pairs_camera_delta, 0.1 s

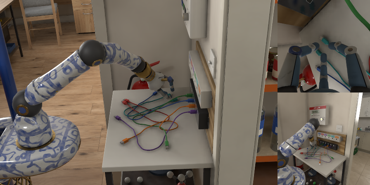R 145 2 1752, 61 50 61, -64 76 2, 27, tips 0 -21 147, 19 11 147, -19 11 147. Base. Camera 1763, -6 -88 -48

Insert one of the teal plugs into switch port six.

position x=+0 y=+2 z=+1 rotation rx=+0.1 ry=+0.1 rz=+0.0 grip=+1 thumb thumb_x=+0 thumb_y=+0 thumb_z=+0 index index_x=+0 index_y=+0 index_z=+0 middle middle_x=+0 middle_y=+0 middle_z=+0 | base forward=+0 left=+0 turn_left=+0.0
